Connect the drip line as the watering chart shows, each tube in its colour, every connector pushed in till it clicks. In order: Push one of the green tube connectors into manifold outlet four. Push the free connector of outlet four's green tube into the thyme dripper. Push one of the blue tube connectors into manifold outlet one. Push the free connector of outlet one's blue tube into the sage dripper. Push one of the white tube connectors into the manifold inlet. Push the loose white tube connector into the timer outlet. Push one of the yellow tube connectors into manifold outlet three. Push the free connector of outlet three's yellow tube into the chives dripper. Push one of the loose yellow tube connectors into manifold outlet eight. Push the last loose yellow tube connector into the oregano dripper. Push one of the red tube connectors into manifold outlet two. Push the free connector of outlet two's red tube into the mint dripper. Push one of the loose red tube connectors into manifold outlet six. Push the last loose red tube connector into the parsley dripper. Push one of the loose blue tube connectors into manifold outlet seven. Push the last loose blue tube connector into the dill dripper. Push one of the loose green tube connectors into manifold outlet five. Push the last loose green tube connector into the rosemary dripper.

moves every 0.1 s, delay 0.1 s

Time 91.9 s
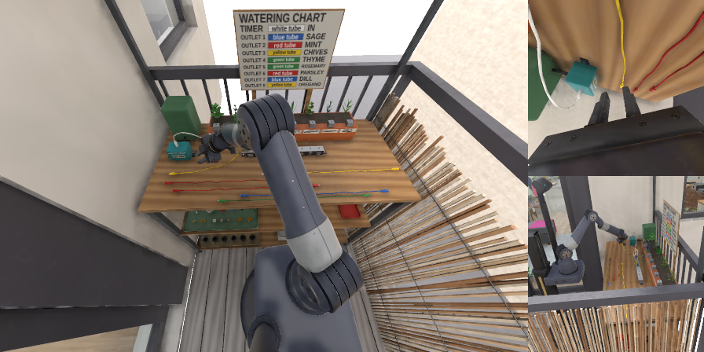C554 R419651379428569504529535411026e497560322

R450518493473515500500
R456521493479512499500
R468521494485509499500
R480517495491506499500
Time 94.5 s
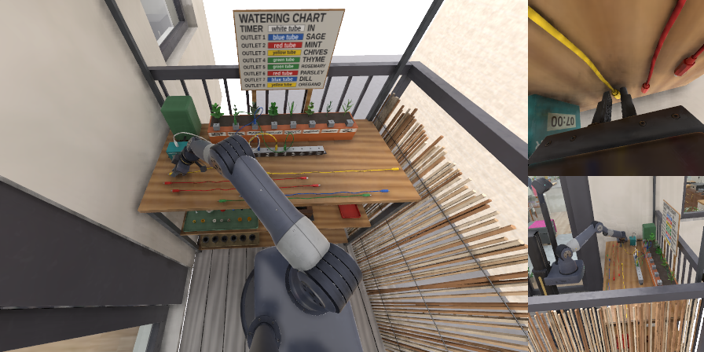C554 R389670375430571493510500401018e479587326

hold
hold
hold
hold
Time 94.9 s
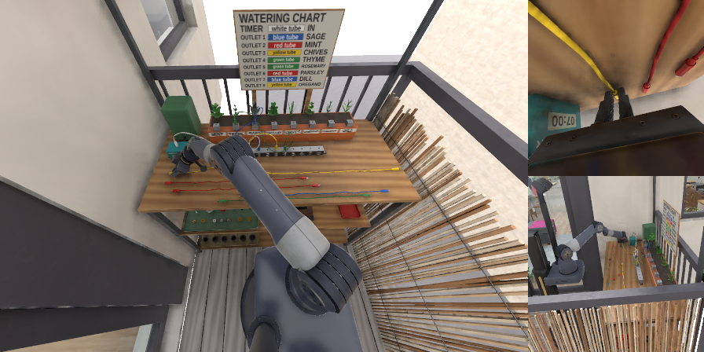C554 R389670375429570493511500401012e479587326

hold
R500490498500500496500
R500477498500500492500
R503466501501500488500
R508467502502499485500
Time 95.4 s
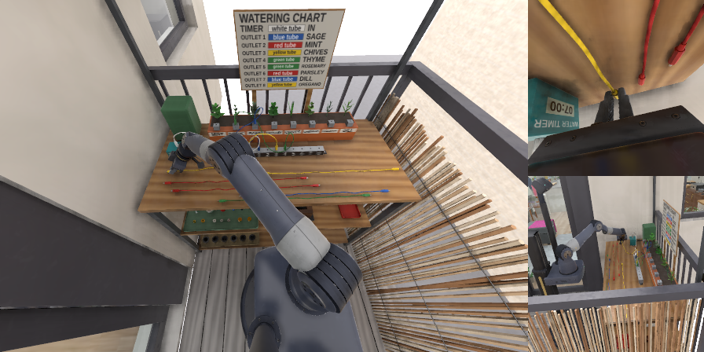C554 R390660375440579493511500401012e479582323

R506479502501500489500
R503493501
R501501500500500499500
hold
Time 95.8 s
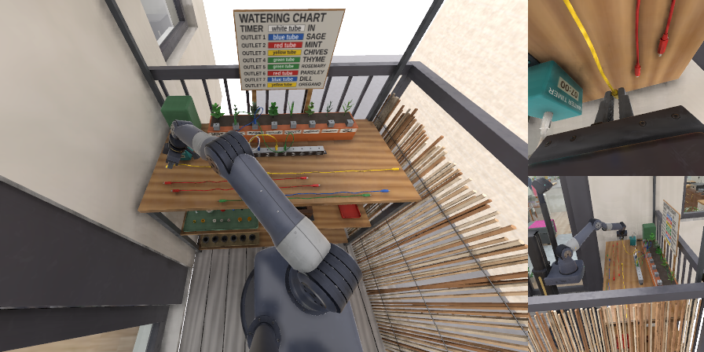C554 R391657376446584494510500401012e479581322

hold
R502499500
R508495502500498498500
R518488504501496496500
R532477509501494492500
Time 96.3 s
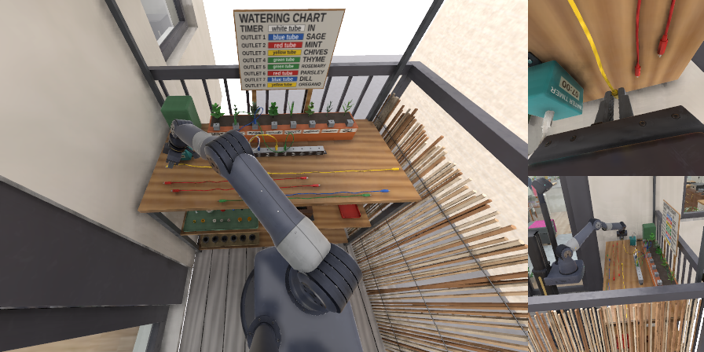C554 R394655377448585493512500401012e480579322

R545468513502492488500
R553463515503490486500
R556461516503489486500
R558460516504488485500
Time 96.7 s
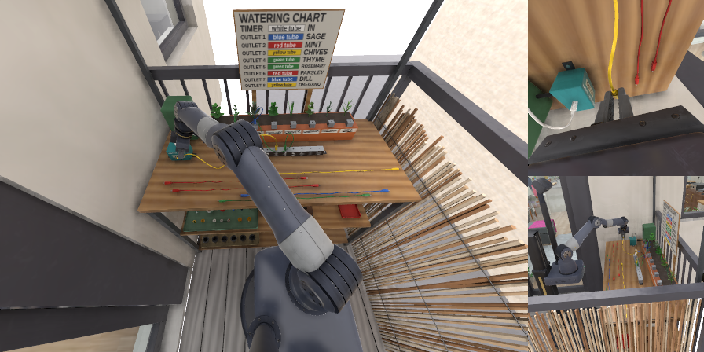C554 R413641382463593491524501403012e488571323

R558460516505488485500
R558460516505489485500
R558461517505489485500
R559461518507489485500
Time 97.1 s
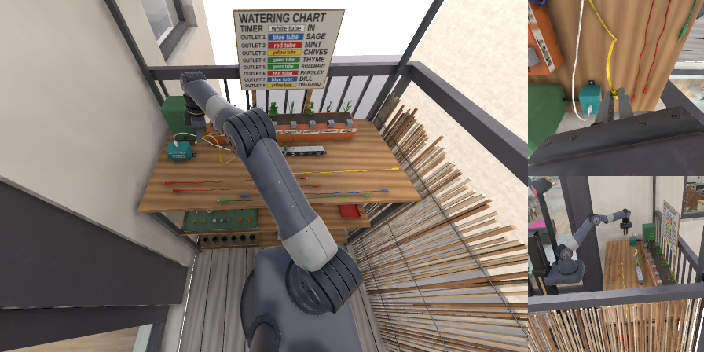C554 R437624389485599494540500408012e495564324

R558464519507489486500
R560471523508490486500
R561479528508491486500
R562485532509492486500
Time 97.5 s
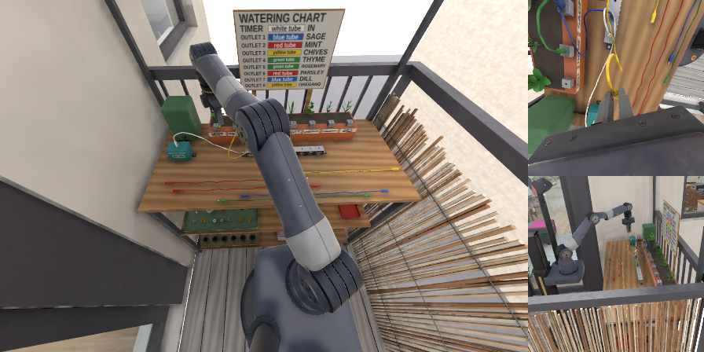C554 R466608400508600505555500416012e502559324

R562490535510493486500
R562492536510493486500
R563492537511492486500
R563491537511492487500
